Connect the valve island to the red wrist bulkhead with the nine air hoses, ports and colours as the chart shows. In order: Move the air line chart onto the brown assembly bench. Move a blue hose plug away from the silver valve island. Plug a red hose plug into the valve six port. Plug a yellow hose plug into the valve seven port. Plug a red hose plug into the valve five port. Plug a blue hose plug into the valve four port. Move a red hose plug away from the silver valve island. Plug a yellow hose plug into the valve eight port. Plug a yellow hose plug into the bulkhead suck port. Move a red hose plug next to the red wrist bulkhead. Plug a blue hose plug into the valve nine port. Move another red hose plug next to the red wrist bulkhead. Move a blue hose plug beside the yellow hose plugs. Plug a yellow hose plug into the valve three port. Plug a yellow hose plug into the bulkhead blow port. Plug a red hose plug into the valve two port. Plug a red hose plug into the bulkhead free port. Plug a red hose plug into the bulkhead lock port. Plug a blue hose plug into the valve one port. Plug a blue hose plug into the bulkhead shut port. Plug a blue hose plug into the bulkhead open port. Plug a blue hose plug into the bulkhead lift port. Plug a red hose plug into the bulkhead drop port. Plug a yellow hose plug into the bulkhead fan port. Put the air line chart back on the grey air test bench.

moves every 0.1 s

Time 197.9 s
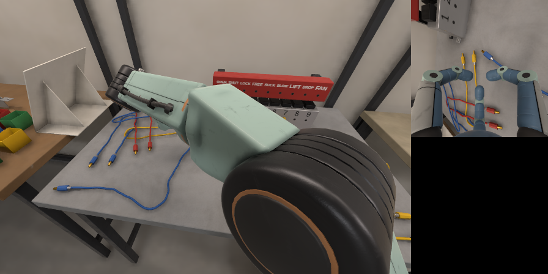C542 R479590365532578554460563433027t500478633i519511632m481511633e516535266

hold
hold
hold
hold
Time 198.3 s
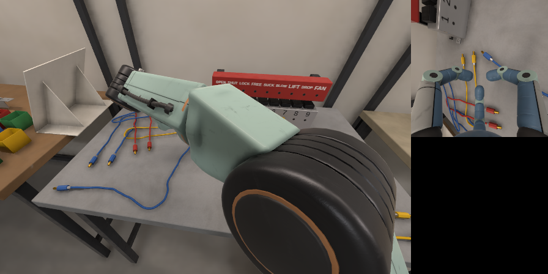C542 R479589365532578554460563433027t500478633i519511632m481511633e516535266

R502511503
R504522507
R505526509
R504524507
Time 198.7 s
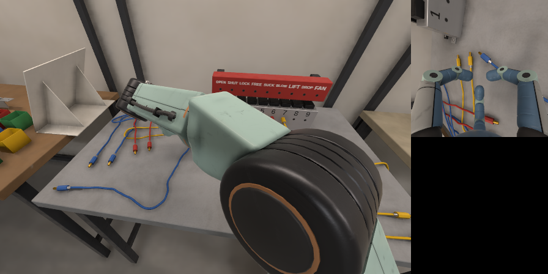C542 R481598368533578554460563433027t500478633i519511632m481511633e516536268

R503515504
hold
hold
hold
R506505505
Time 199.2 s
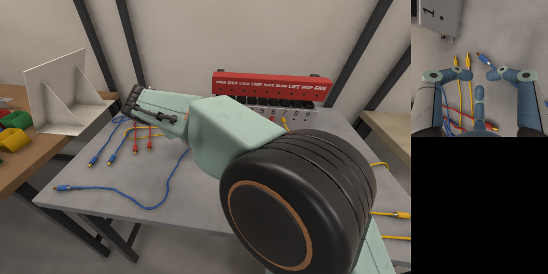C542 R481601368532578554460563433027t500478633i519511632m481511633e516537269

R513510509
R516514512
R516516512
R513520509
